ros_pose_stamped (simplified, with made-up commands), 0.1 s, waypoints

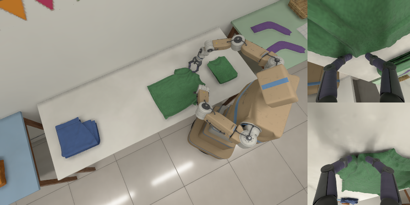R 534 -238 24, 18 29 -94, -92 40 -5, 32, tips 0 -25 146, 0 24 146. L 319 -80 25, -24 -40 -88, 50 -83 24, 32, tips 0 24 146, 0 -24 147. Base. Camera 414 647 1512, 17 -28 -94, -88 -48 -2
right_pose: {position: {x: 0.5337, y: -0.2382, z: 0.0241}, orientation: {x: -0.545, y: 0.820, z: 0.075, w: 0.156}}
right_gripper: {position: 0.0323}
right_thumb: {thumb_x: 0.0000, thumb_y: -0.0246, thumb_z: 0.1458}
right_index: {index_x: 0.0000, index_y: 0.0243, index_z: 0.1464}
left_pose: {position: {x: 0.3186, y: -0.0798, z: 0.0249}, orientation: {x: 0.942, y: 0.234, z: -0.169, w: 0.170}}
left_gripper: {position: 0.0321}
left_thumb: {thumb_x: 0.0000, thumb_y: 0.0244, thumb_z: 0.1458}
left_index: {index_x: 0.0000, index_y: -0.0243, index_z: 0.1465}
base: {forward: 0.0000, left: 0.0000, turn_left: 0.000}

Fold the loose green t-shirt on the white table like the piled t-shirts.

right_pose: {position: {x: 0.5325, y: -0.2400, z: 0.0354}, orientation: {x: -0.545, y: 0.820, z: 0.075, w: 0.156}}
right_gripper: {position: 0.0322}
right_thumb: {thumb_x: 0.0000, thumb_y: -0.0251, thumb_z: 0.1459}
right_index: {index_x: 0.0000, index_y: 0.0248, index_z: 0.1465}
left_pose: {position: {x: 0.3177, y: -0.0811, z: 0.0365}, orientation: {x: 0.942, y: 0.234, z: -0.170, w: 0.170}}
left_gripper: {position: 0.0320}
left_thumb: {thumb_x: 0.0000, thumb_y: 0.0244, thumb_z: 0.1461}
left_index: {index_x: 0.0000, index_y: -0.0246, index_z: 0.1465}
base: {forward: -0.0001, left: -0.0001, turn_left: 0.000}
